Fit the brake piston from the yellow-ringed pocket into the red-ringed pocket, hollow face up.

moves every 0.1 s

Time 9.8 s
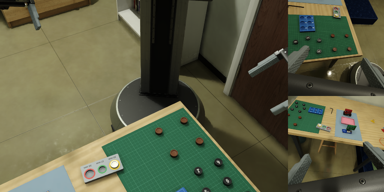C549 R415616414538550422430461440110e360609515 L570628368425565487481497598110e652595430

L500500500500500500492
L494501499500498500500
L483503498499495501484
L469506497499492501500
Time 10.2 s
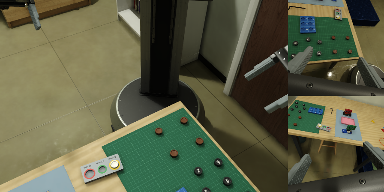C549 R415616414538550422430461440110e360609515 L566629367425564484476497597094e651596430

L456508495499490501492
L448510493499490501500
L446511493498490501492
L447512493498489502500
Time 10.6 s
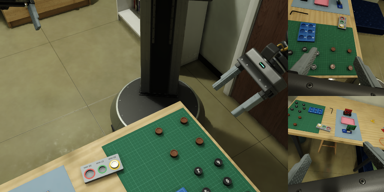C549 R415616414538550422430461440110e360609515 L545633364427563472463499593078e643602423

L448513493498489502492
L448513492499489501500
L447514492499489501492
L447515491498489501500
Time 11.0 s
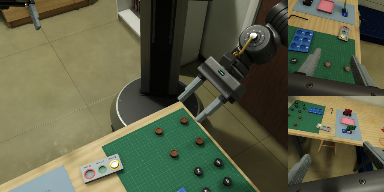C549 R415616414538550422430461440110e360609515 L524639361431561461450499586062e629608414

L449517490498489501492
L450518490498489501500
L451519489498489502492
L452521488498489501500
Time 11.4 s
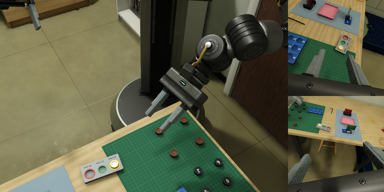C549 R415616414538550422430461440110e360609515 L504646357437559450438500578046e611614408

L452524486498488501492
L455527485498489501500
L458530483498489501500
L466530483499489501500
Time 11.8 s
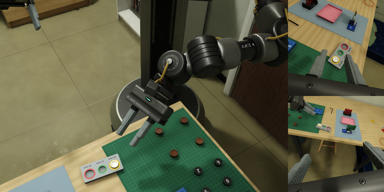C549 R415616414538550422430461440110e360609515 L486657351444557440426500568038e591622406

L474528483498489501500
L484523486498491501500
L492516490498493501500
L497510494
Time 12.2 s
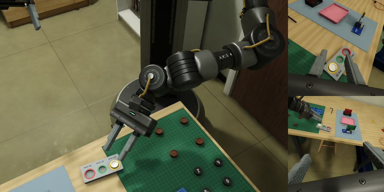C549 R415616414538550422430461440110e360609515 L480664346450555433420500560038e579627408

L500505497500498500500
hold
hold
L500504501500500499500
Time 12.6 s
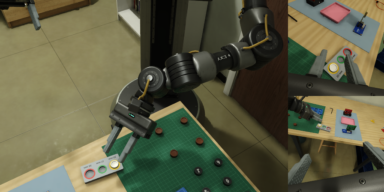C549 R415616414538550422430461440110e360609515 L480666345451555432419500558038e578627408

L499509502501500498500
L498514502501500498500
L498515501
L499516501
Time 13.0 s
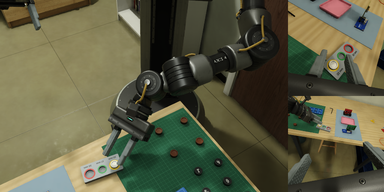C549 R415616414538550422430461440110e360609515 L479671346453557433419501558038e577629409

L500516501
L501513501
L500510501
L500507500
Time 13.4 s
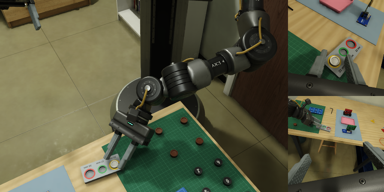C549 R415616414538550422430461440110e360609515 L479676346453557433419501558038e576631410

L500504500
L500502500
hold
hold
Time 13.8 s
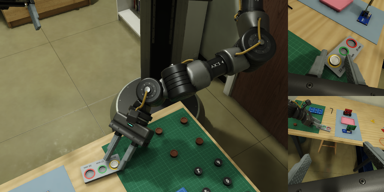C549 R415616414538550422430461440110e360609515 L479677346453557433419501558038e576631410

L501500500500500500462
hold
hold
hold
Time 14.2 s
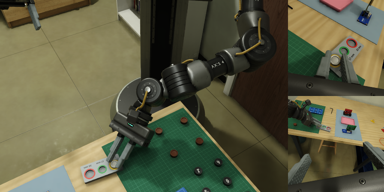C549 R415616414538550422430461440110e360609515 L479677346453557433419501558021e576631410

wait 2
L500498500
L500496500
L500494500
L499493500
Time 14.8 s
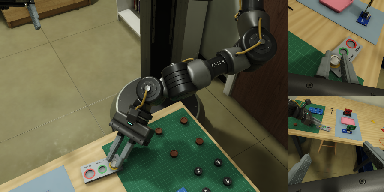C549 R415616414538550422430461440110e360609515 L479675346453557433419501558021e576631410

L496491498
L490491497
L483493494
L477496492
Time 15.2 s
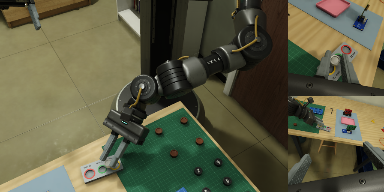C549 R415616414538550422430461440110e360609515 L475672344453557433419501558021e572629409

L474498490
L473501490
L478504491
L484507494
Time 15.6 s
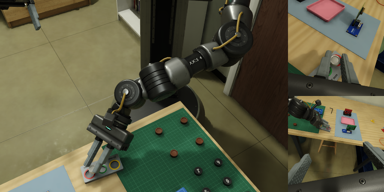C549 R415616414538550422430461440110e360609515 L465673340453557433419501558021e559626411

L491507496
L496506499
hold
L500501500
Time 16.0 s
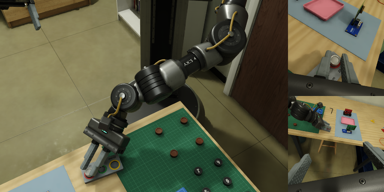C549 R415616414538550422430461440110e360609515 L463675340453557433419501558021e555627412

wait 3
L500500500
L500501500
L500502501
L500503501
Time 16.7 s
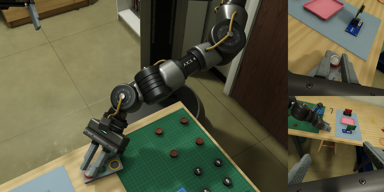C549 R415616414538550422430461440110e360609515 L463676340453557433419501558021e555627412

hold
L500502500
L500503500
L500503500
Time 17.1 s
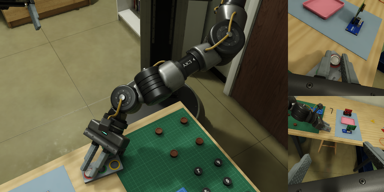C549 R415616414538550422430461440110e360609515 L463677340453557433419501558021e555627413

hold
hold
L501500500500500500517
hold
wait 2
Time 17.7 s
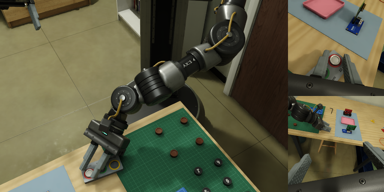C549 R415616414538550422430461440110e360609515 L463677340453557433419501558036e555627413

L500500500
hold
L500499501
L501493502
L504485505
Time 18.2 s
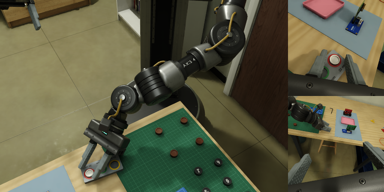C549 R415616414538550422430461440110e360609515 L463677340453557433419501558038e555627412

L509473511
L514464518
L517460524
L519463526
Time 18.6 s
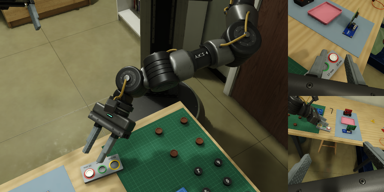C549 R415616414538550422430461440110e360609515 L468664347453557433419501558038e565625409

L517470523
L513479517
L507489509
hold
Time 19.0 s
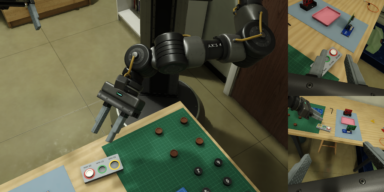C549 R415616414538550422430461440110e360609515 L473655354453557433419501558038e572624407

hold
hold
L500500501
hold
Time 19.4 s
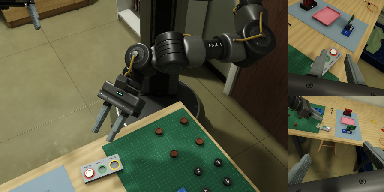C549 R415616414538550422430461440110e360609515 L473655354453557433419501558038e572624407

hold
hold
hold
hold
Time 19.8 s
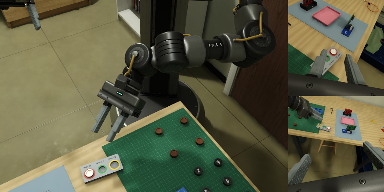C549 R415616414538550422430461440110e360609515 L473655354453557433419501558038e572624407

hold
hold
hold
hold
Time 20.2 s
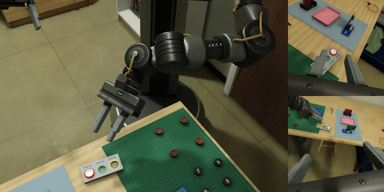C549 R415616414538550422430461440110e360609515 L473655354453557433419501558038e572624407

done
